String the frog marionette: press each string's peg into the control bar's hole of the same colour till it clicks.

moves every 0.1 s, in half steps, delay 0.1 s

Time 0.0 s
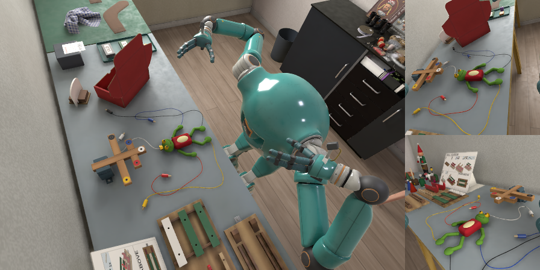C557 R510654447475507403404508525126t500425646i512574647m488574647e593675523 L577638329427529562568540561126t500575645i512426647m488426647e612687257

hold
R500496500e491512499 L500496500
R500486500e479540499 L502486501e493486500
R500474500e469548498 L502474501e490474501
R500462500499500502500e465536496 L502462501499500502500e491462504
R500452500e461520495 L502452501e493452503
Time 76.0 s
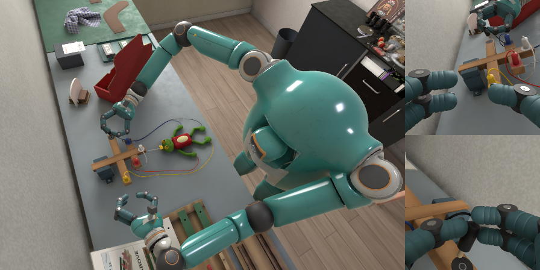C557 R427685365461510408415458531005t500487630i512507631m488511633e497632450 L464672299442523578578543546026t500522629i512479630m488479630e564672286

hold
R496508502501500503500
R491514504501498505500
R492516502
R497514501
R500516500
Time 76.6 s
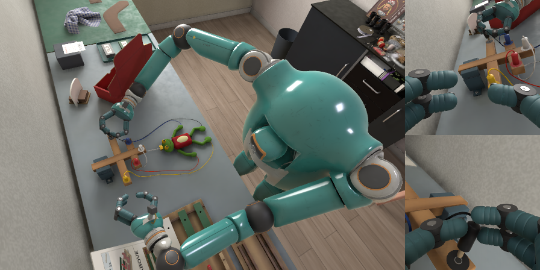C557 R426687365462509408416456530005t500487630i512507631m488511633e496634449 L463672299442523578578543546026t500522629i512479630m488479630e564672286

R502516501
R503512507
R504508512
R504504509
R501504505
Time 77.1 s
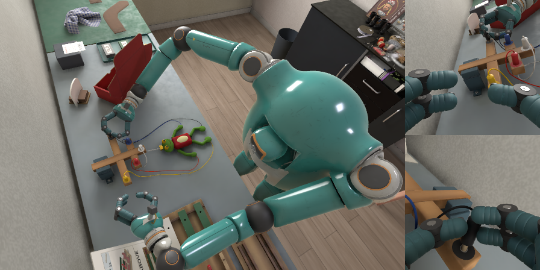C557 R426690367462509408416456530005t500487630i512507631m488511633e497636448 L464672299442523578578543546026t500522629i512479630m488479630e564672286

hold
hold
hold
R500510504
R500516507
R500520507
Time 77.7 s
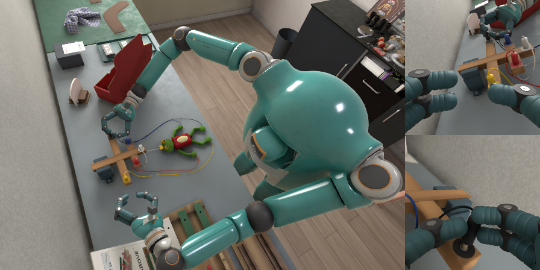C557 R426691367462509408416456530006t500487631i512508631m488511633e497637448 L464672299442523578578543546026t500522629i512479630m488479630e564672286

R501522505
R504526505
R504528505
R502526504
R501528505
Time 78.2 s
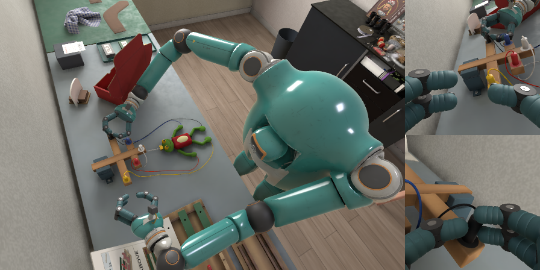C557 R427693368462508408416455531006t500488630i512510631m488512634e497639448 L464672299442523578578543546026t500522629i512479630m488479630e564672286

hold
hold
R501518503t500501499
R500510500501500498500t500498500i500500499m500497497
R498504499500500500500t500493501i500506500m500504497
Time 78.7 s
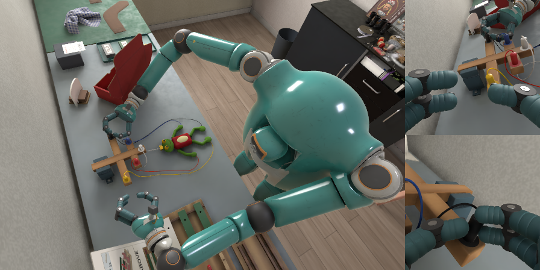C557 R427693368462508408416455531007t500488630i512510631m488513634e497639448 L464673299442523578578542546026t500522629i512479630m488479630e564673286

R498500499500500500500t500491500i500510500m500508497
R498492499t500492500i500511500m500509498
R499484502i500509500m500506499
R505476510i500504500
R511468521i500501500
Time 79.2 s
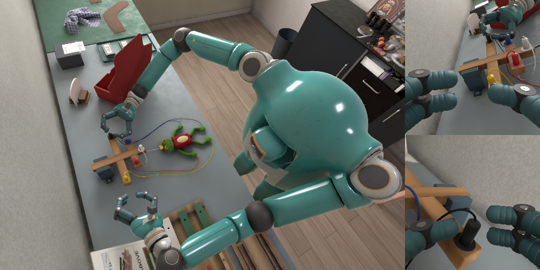C557 R427690369462508408416455531026t500478630i512521631m488521631e497636449 L463672299442523578578543546026t500522629i512479630m488479630e564672286

R519452530
R528440535
R535428535499498497500
R536422529
R534428521499500497500
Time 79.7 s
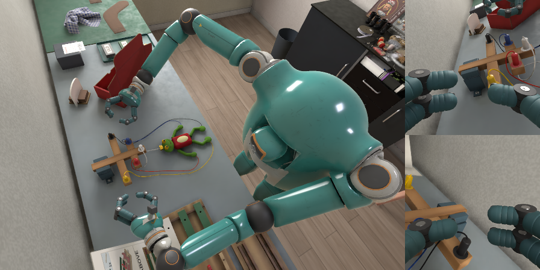C557 R435672377463508408416456530026t500478630i512521631m488521630e505618459 L464672299442523578578543546026t500522629i512479630m488479630e564672286

R527440516500502496500
R516460512500502496500
R508480510500502496500
hold
R499500502
